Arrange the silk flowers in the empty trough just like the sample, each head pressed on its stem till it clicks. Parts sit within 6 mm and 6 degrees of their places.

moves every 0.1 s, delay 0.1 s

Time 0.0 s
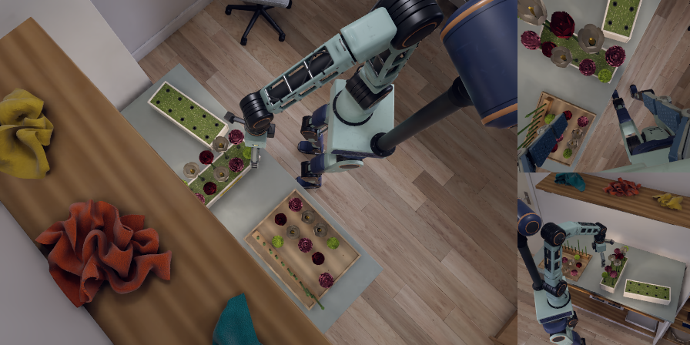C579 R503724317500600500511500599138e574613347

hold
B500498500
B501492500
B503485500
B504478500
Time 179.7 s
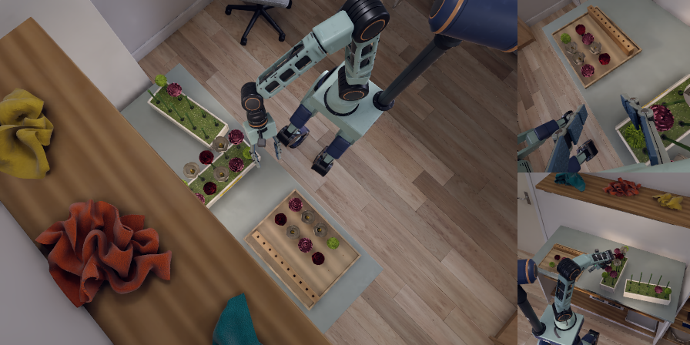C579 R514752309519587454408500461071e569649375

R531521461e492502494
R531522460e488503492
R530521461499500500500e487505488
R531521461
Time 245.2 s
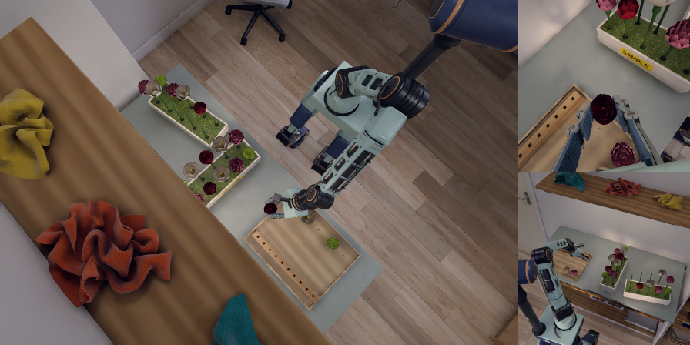C579 R513768267451587493487501599040e594660330

R470466525500506501500
R470465527500506500500
R470466527500506500500
R470467527500506500500
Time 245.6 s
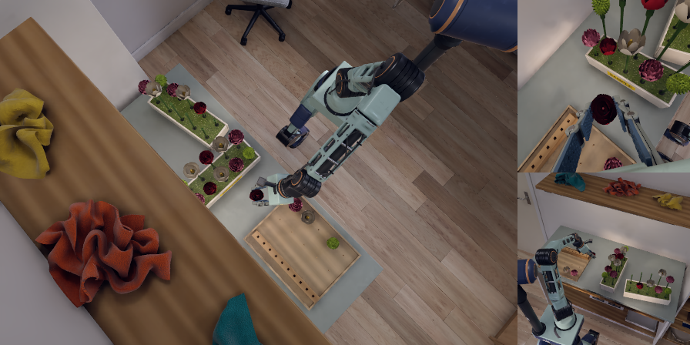C579 R500752279450587497495500600040e588655340

R470468527501506500500
R470468528501507501500
R469469529500507501500
R469471530500507500500
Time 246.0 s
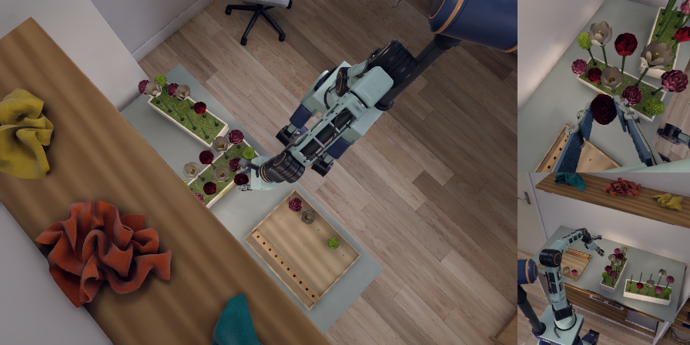C579 R486738291450587502505500600040e584652346

R468473532500507500500
R467475533500508501500
R466479536501508501500
R466484537501508500500
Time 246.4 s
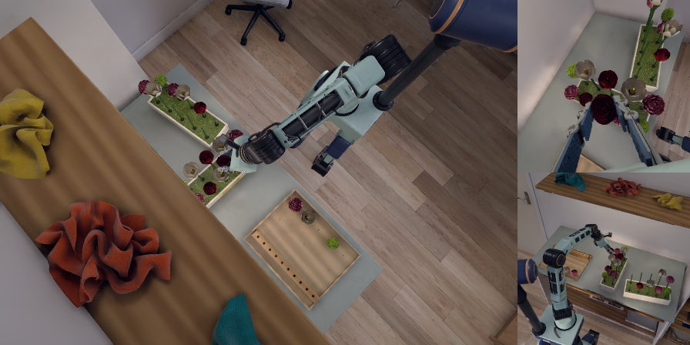C579 R473726305451587507516500599040e580652348

R465490538500508500500
R465495538500508501500
R465501538500507501500
R466505538500506501500
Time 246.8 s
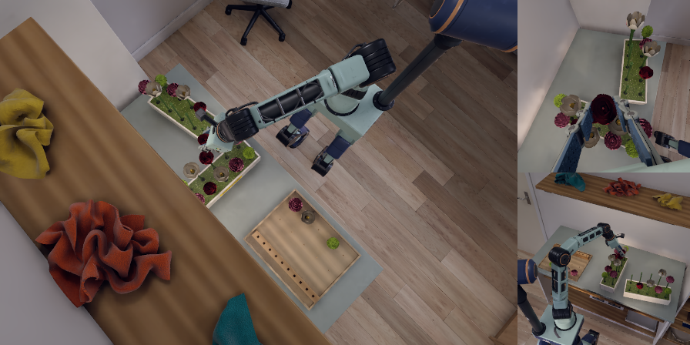C579 R460721320452587513526500597040e572654346

R466508539500506501500
R465510539500506500500
R465512538500505500500
R466514538500505501500
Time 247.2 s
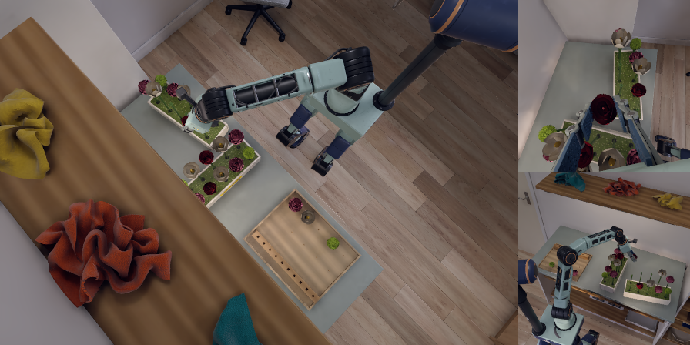C579 R443724339454587518537500593040e561658345

R466515537500505501500
R466516536500504501500
R468517534500503501500
R473515530500502501500
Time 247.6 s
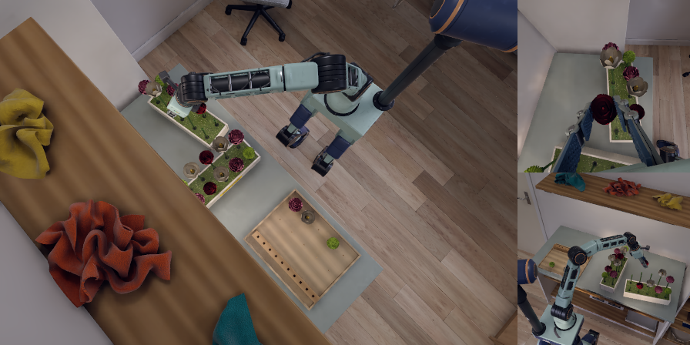C579 R430729354455587521543500590040e547665346

R479512522
R486509514
R494504506
hold
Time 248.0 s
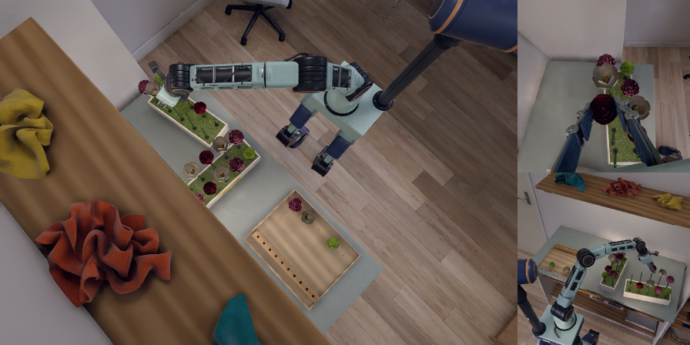C579 R419736366455587522545500589042e538670349

hold
hold
R502504501500500500492
R503508502
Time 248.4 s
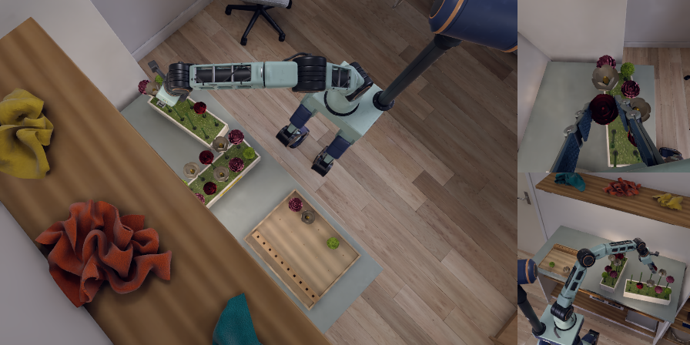C579 R418736366455586522545500589045e537670349

R502509502
R500507501
R500508500
R500509500
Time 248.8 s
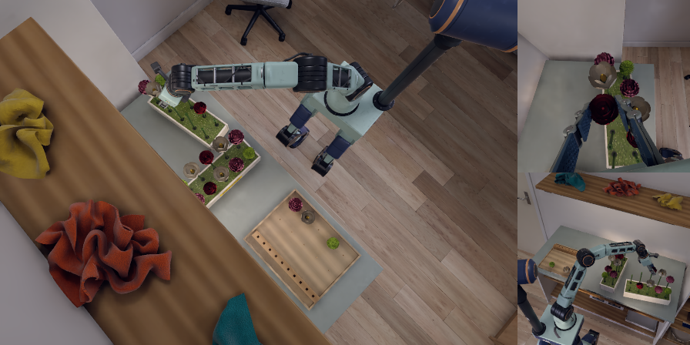C579 R419740367455586522545500589046e538670348

hold
hold
hold
R500505500
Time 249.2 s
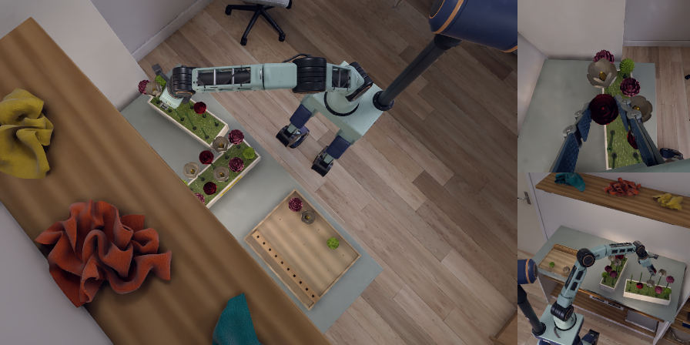C579 R419742367455586522545500589046e538670348

R500510500
R500510500
R500509499
R500510499
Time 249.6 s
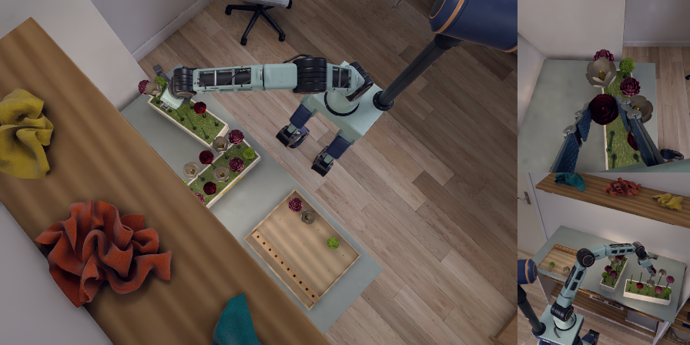C579 R419743367454586522545501589046e538670348

R500509499
R500505500
R500500500
R500495500
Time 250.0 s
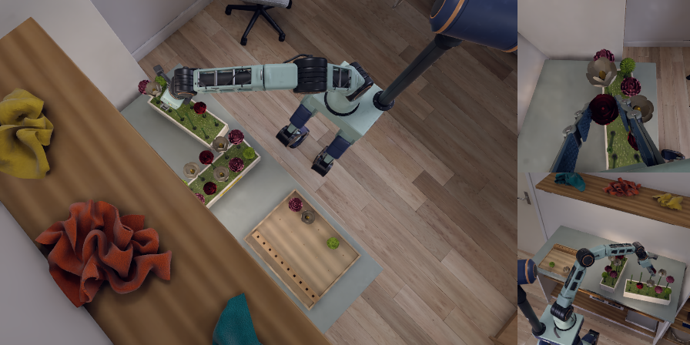C579 R419743367454586522545501589046e538670348

R500490500
R500491500
hold
hold
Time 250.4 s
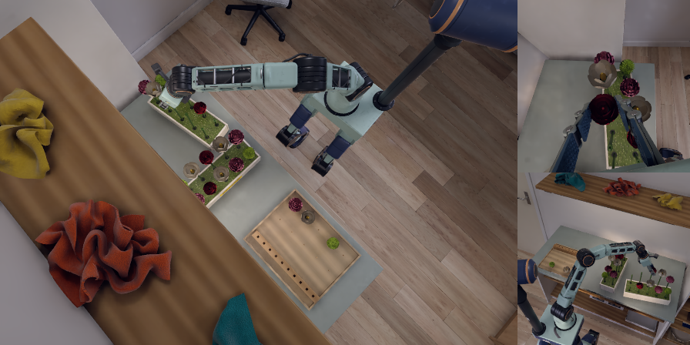C579 R419740367455586522545500589046e538670348

R499505499e498503495
R499510499500500500516
R499508499
R500502500
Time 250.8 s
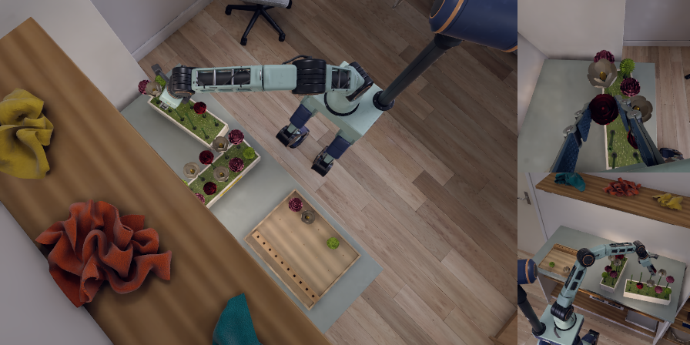C579 R419743367455587522545500589048e537671347

hold
hold
hold
hold
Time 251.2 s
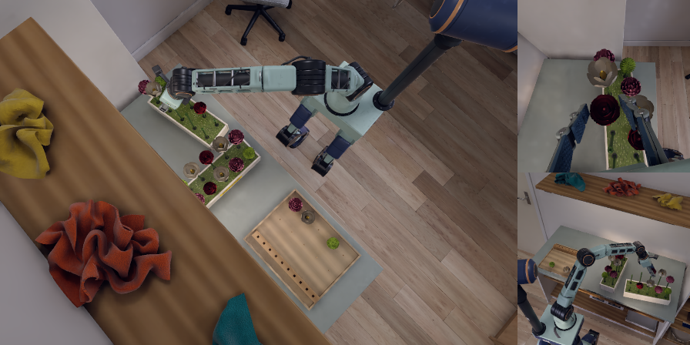C579 R419743367455586522545500589063e537671347

R506494497
R513487493
R520480490
R525477487
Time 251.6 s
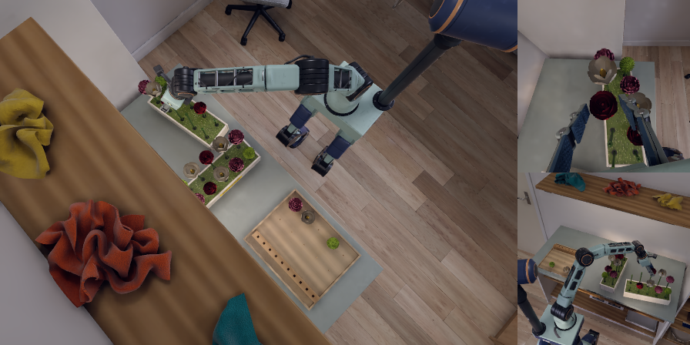C579 R421740365455586522545501589063e540669347

R532476480
R537477473
R539481469
R539486466
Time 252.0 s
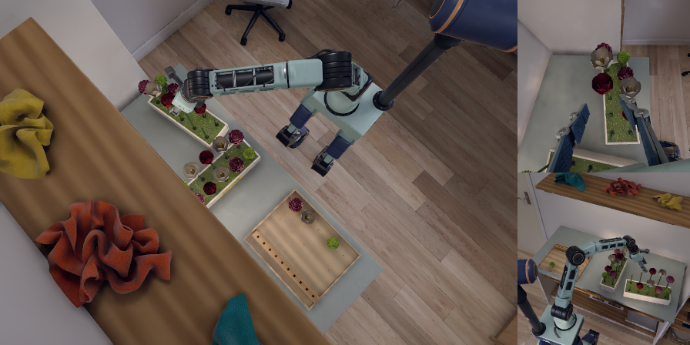C579 R435730357454586522544501590063e554661346

R539490464
R539494464
R539497464
R539499462
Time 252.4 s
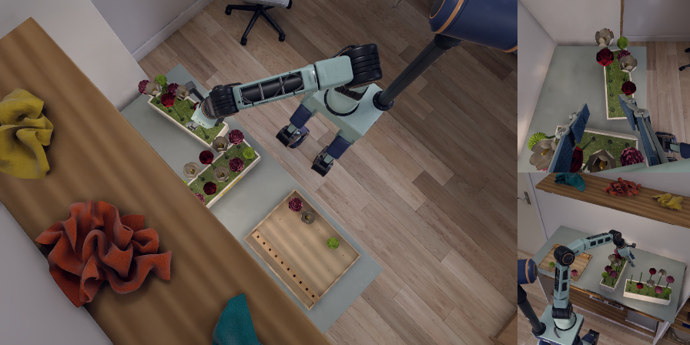C579 R452726342454586522545501590063e568655346

R538502463
R539505463
R538507464
R538509464500500499503
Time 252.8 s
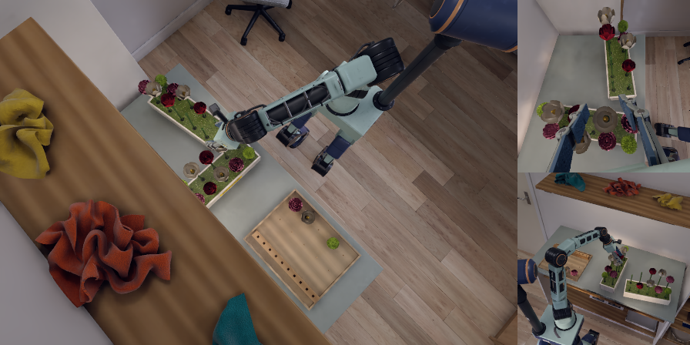C579 R466726327454586522545501590063e579652347

R539513464e517502492
R538515466500500500504e516503490
R537519467501499500500
R537522468500498500500
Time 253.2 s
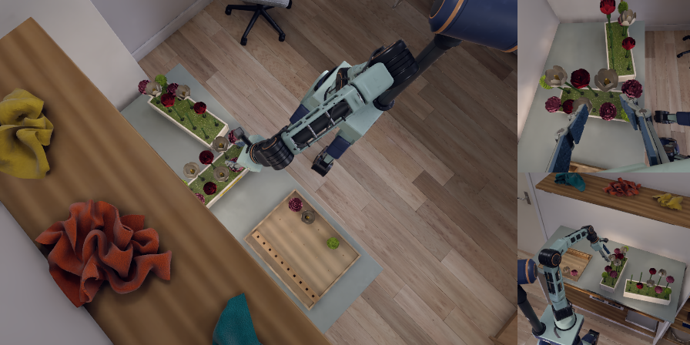C579 R485731309455586522545500589067e586653345

R537524469500497500500
R538525470500495500500
R537527473500495500503
R537529474500495501500
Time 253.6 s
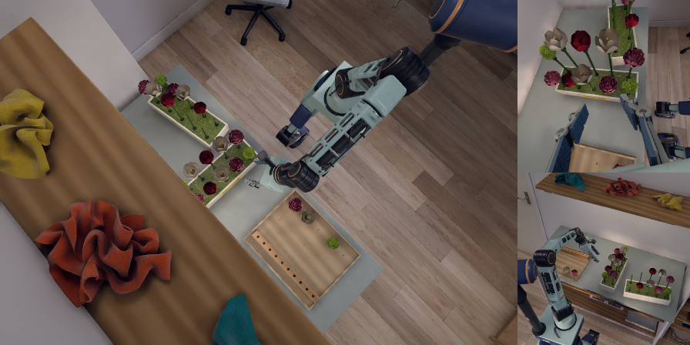C579 R501742296453586521540500592067e593654341

R537529474500495501500
R537529475501495501500
R538529477501494500500
R539529477500494500500
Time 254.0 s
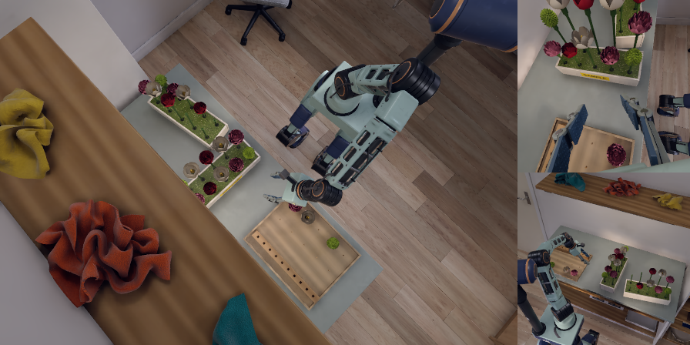C579 R517754284449584518534500594070e600657335

R539528478500495501500
R540528477500495501500
R542527476500494501500
R540525477500495501500
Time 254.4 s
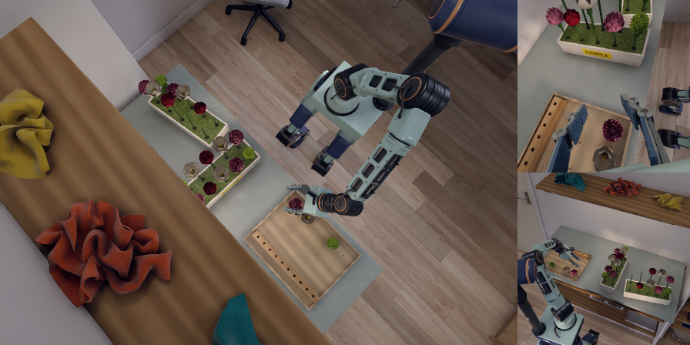C579 R535767274447583514526500597070e609663329

R543525477500495500500
R541523478500495500500
R540521478499495501500
R535519480500495501500
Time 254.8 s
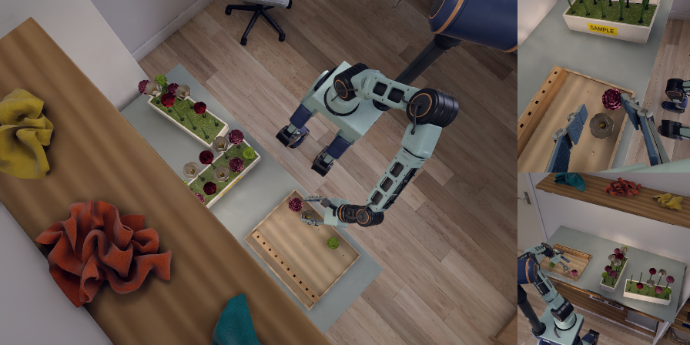C579 R553778264444582511518499598070e618670323

R526515485500496500500
R517510491
R508504496499499500500
hold
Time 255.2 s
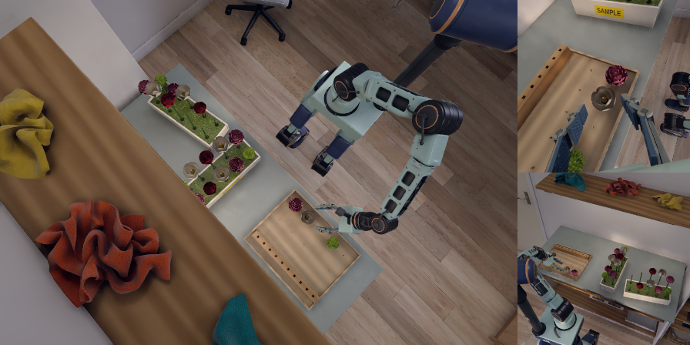C579 R565784257443582508513500599070e624676320

R499500500
hold
hold
R500500500
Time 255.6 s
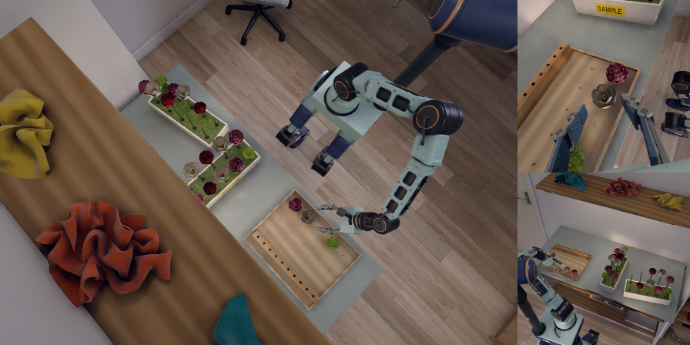C579 R565785256443582507512500599070e625676320

R498503500
R493509500
R488515501
R486520502
R486521502
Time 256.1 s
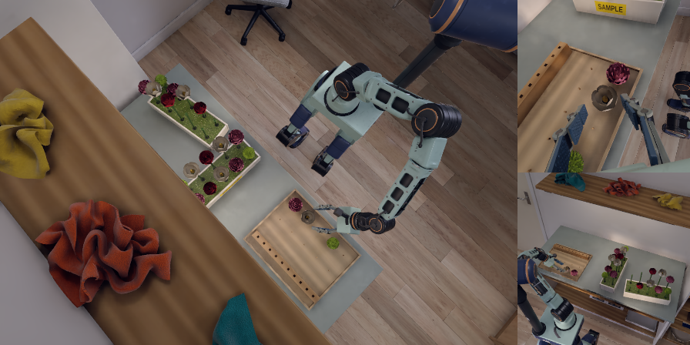C579 R562788257443582507513500599070e624678318

R486520502
R488516501
R492512501
R496507501
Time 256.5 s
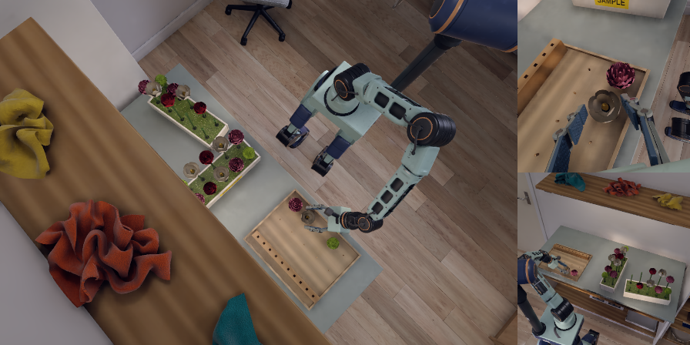C579 R556797257443582507513500599070e623682314

R498503501
hold
hold
R500500499500500500477
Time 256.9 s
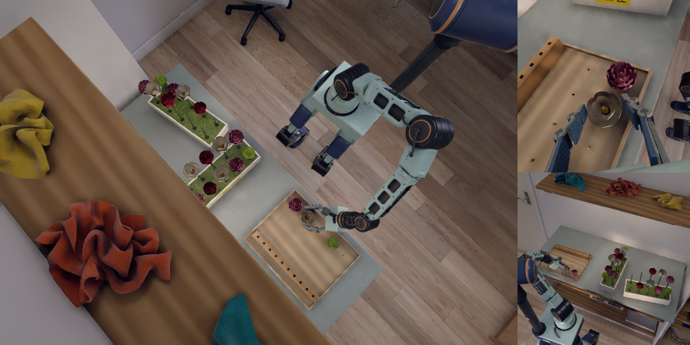C579 R555799258443582507512500599070e622683313

hold
R500500500
hold
hold
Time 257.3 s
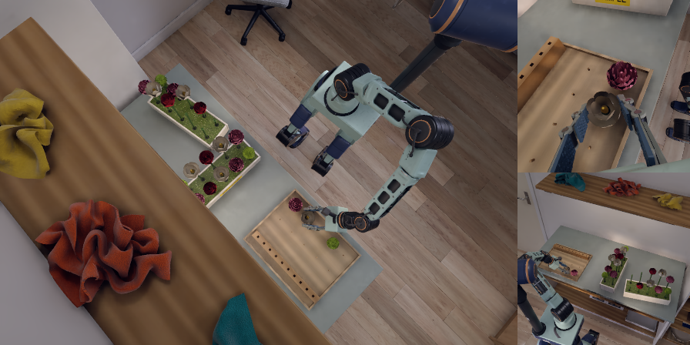C579 R555799258443582507512500599055e622683313

hold
hold
hold
hold
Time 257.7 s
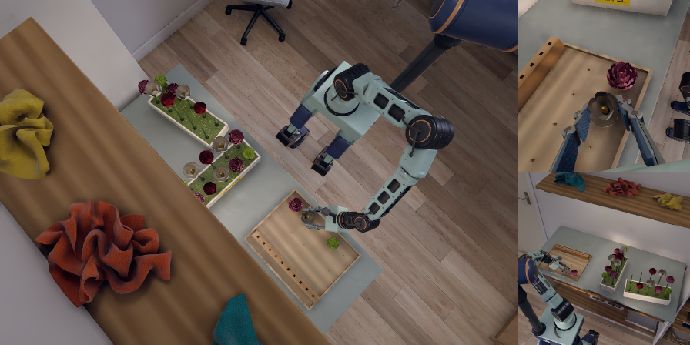C579 R555799258443582507512500599049e622683313

R500490500500500500497
R500479500
R496467503500502500500
R490459507500504500500
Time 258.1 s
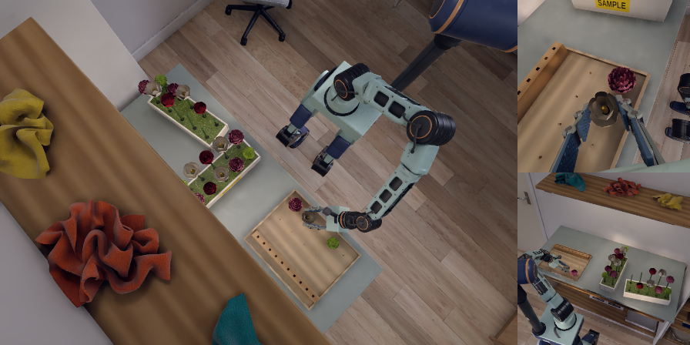C579 R555792258443582507513500599048e622681315

R480456513500505500500
R473459518501505500500
R468463522501506500500
R466467523500506500500
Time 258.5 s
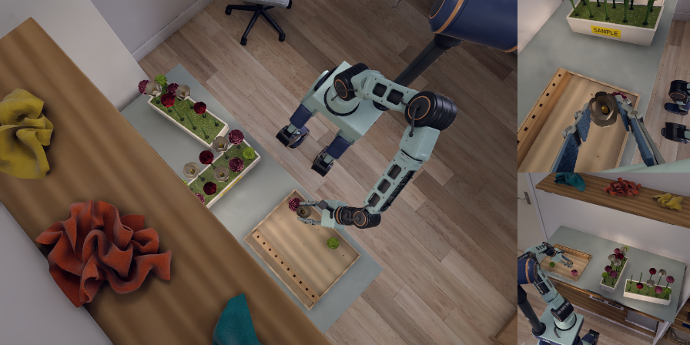C579 R546774264444582511520500598048e616670322

R465469524500506501500
R464470525501506501500
R463470525501506501500
R463470526500507500500
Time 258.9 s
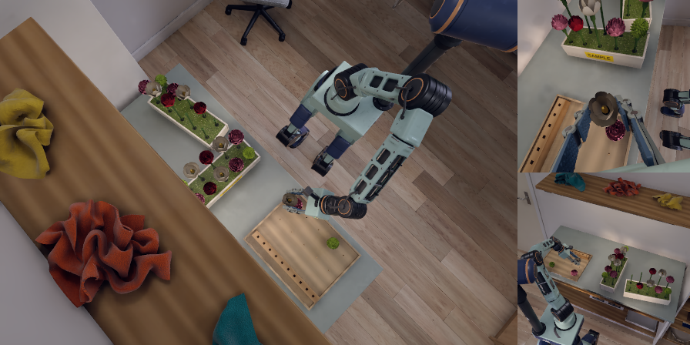C579 R530761275445582516529500596048e609662330

R465471525500507500500
R464470526500507501500
R465471526500507501500
R464470527501507501500
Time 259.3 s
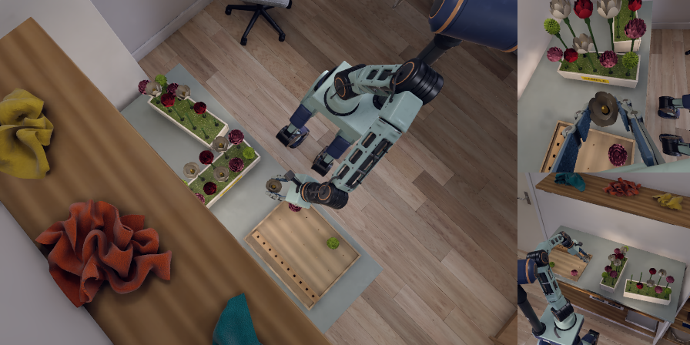C579 R517749285447582521537500593048e601657336

R465471526501507500500
R464471527500507500500
R464472528500507501500
R464474528501508501500
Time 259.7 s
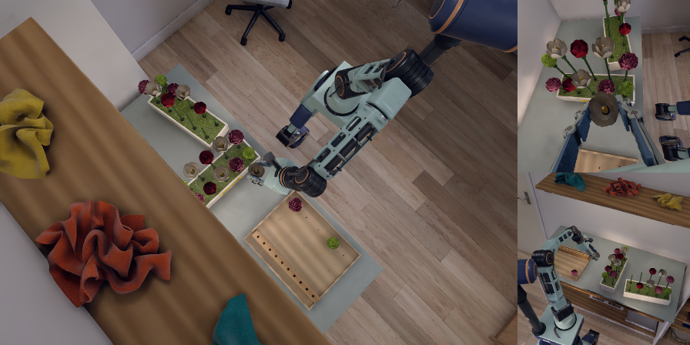C579 R499735299450582527548500588048e594654340

R463476528501508501500
R462478530500508501500
R463482531500508500500
R461485533500508500500
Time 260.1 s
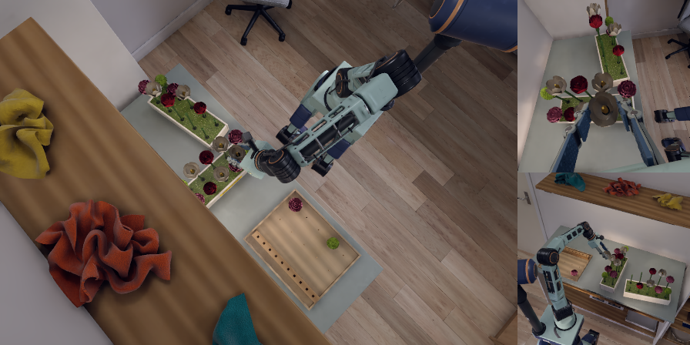C579 R483725312453582533558500581048e587655340

R460492533500507501500
R460496534500507501500
R460501533501507501500
R459505534501506501500
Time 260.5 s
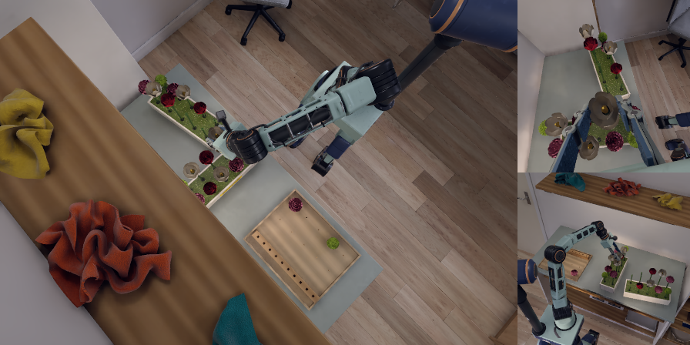C579 R466721327458582539567500574048e577657336

R460510533500505501500
R461513533500504501500
R462516531500502500500
R463518530
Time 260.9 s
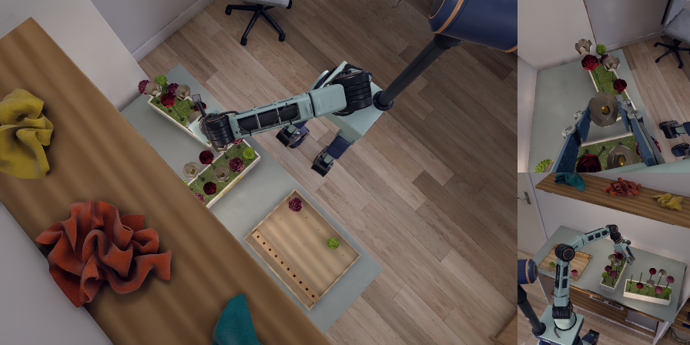C579 R451725340460582542572500569048e563663333

R464519529
R469519526
R479516517
R486512511
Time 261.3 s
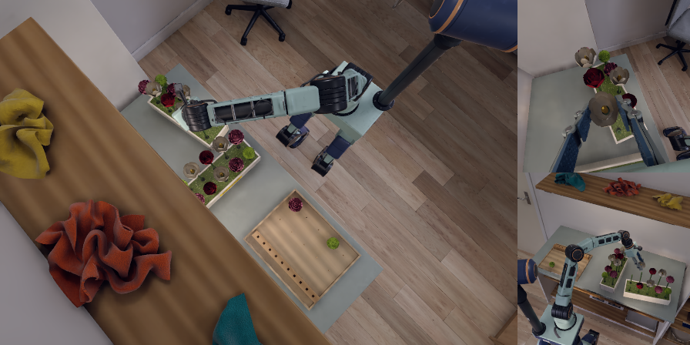C579 R435734354461582543573499568048e550669334

R493506504
hold
R501499500500500501500
hold
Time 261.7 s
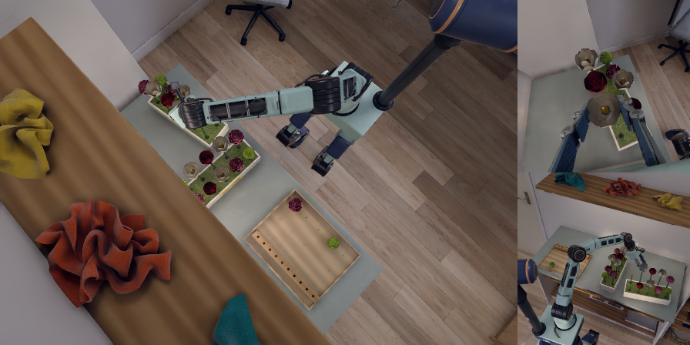C579 R432737356461582542573499569052e547671335

R500500500
R500501500
R503504501
R505508503
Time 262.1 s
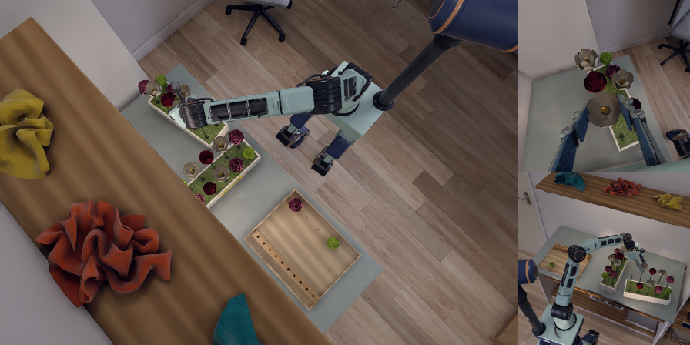C579 R432737356460581542573500569054e547671334

R504508502
R502507500
R500508500
R500509500
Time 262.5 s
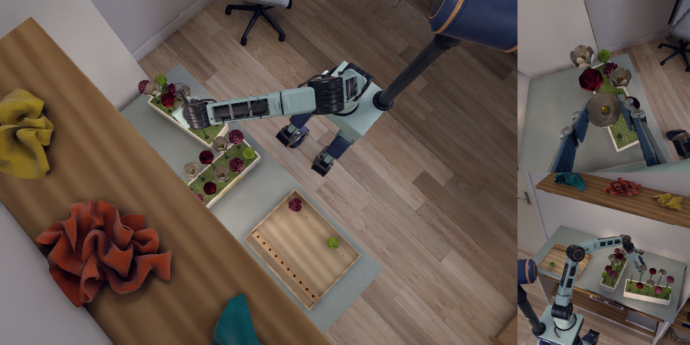C579 R434740356460581542573500569055e548670334

hold
R500502500
hold
hold
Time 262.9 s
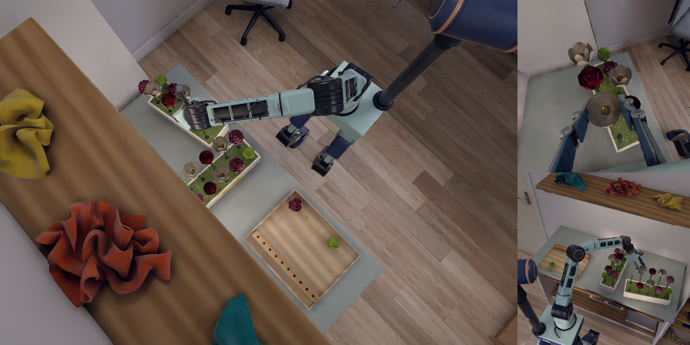C579 R434742356460581542573500569055e548671334

R500504500
R500508500e500503495
R500509500e500504495
R501509499
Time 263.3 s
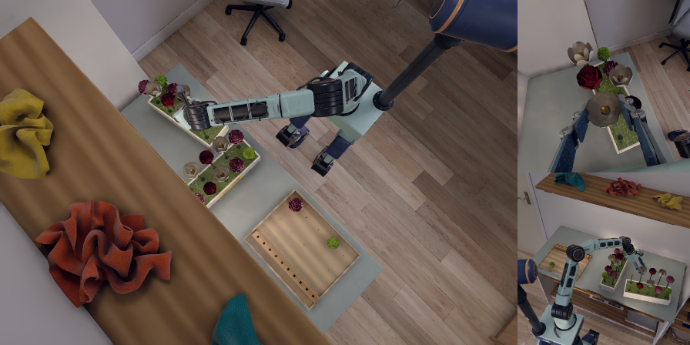C579 R434743356459581542573501569055e548671333

R501509500
R500508500
R500504500
R500498500
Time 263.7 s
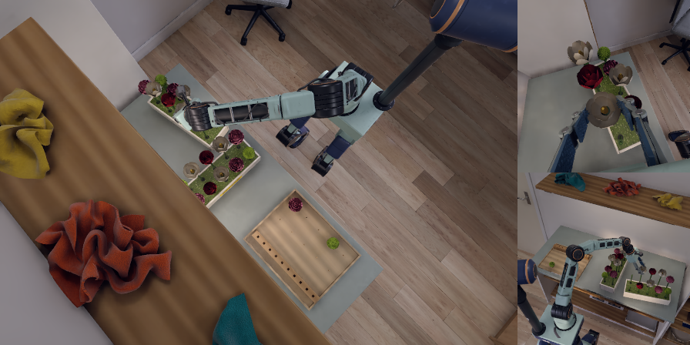C579 R434744356459581542573501569055e548672332

R499493501
R497488501
R497491500
R499497500
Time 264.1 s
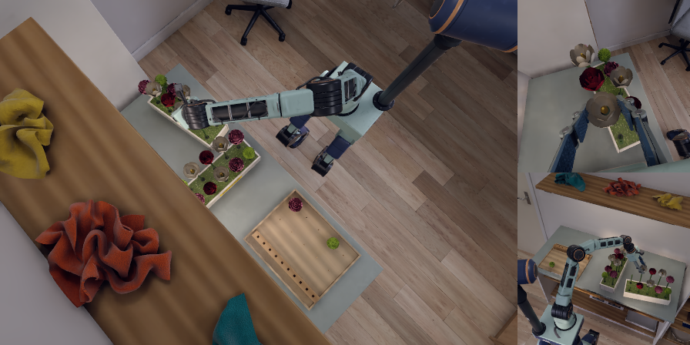C579 R433741356460582542573500569055e548671333

hold
hold
hold
R500501501
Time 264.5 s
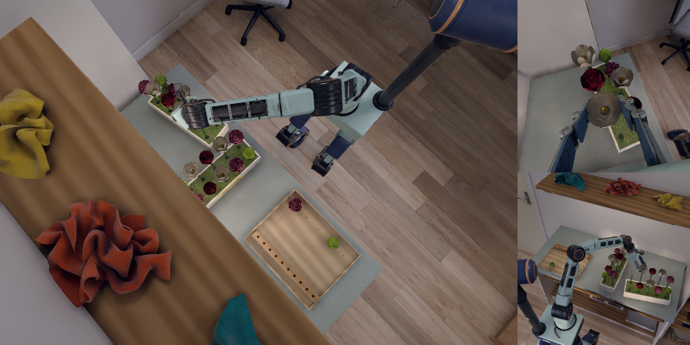C579 R433740356460582542573501569055e548671333

R500506501501500499500
R500510501501500499514
R500508501
R500502500500500500500
